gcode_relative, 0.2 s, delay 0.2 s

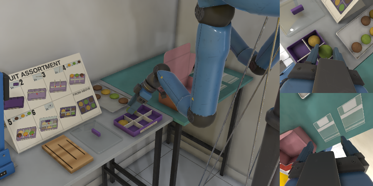R 578 -239 128, 0 0 -100, 0 -100 0, 94. L 475 309 62, 25 52 -82, 90 -43 0, 50. Base. Camera -625 843 849, 77 -40 -50, -45 -89 3

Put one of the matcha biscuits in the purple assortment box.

T2 G91 G1 X0.0 Y0.0 Z0.0 A0.0 B0.0 C0.0 S47.9
